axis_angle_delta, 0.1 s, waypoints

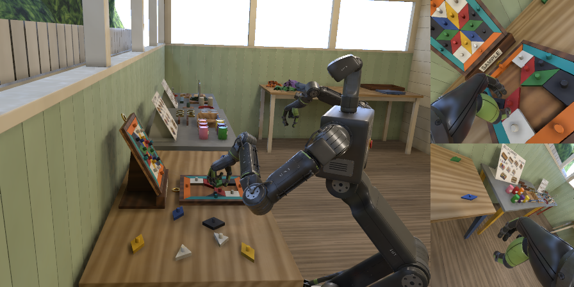R 349 -408 225, 1 1 -100, 93 -36 0, 31, tips 15 24 124, 24 70 125, 6 70 125, -10 40 66, -22 39 59. L 482 158 58, 0 -2 -100, -95 -33 1, 30, tips 15 -24 124, 23 -69 125, 6 -69 126, -10 -40 66, -21 -39 59. Base. Camera -149 1552 666, 41 -87 -27, -90 -44 3

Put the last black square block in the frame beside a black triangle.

right position: 0.0 0.0 0.0; rotation: -0.42 0.31 0.85 0.3; gripper: 3.1; thumb: 0.0 0.0 0.0; middle: 0.1 0.0 0.0; ring: 0.0 0.0 0.0; little: 0.0 0.0 0.0
left position: -1.5 4.0 2.3; rotation: 0.09 0.97 0.24 0.1; gripper: 3.1; thumb: 0.0 0.1 0.0; index: 0.0 0.0 0.0; middle: 0.0 0.0 0.0; ring: 0.0 0.0 0.0; little: 0.1 0.0 -0.1
base: 0.0 0.0 0.0
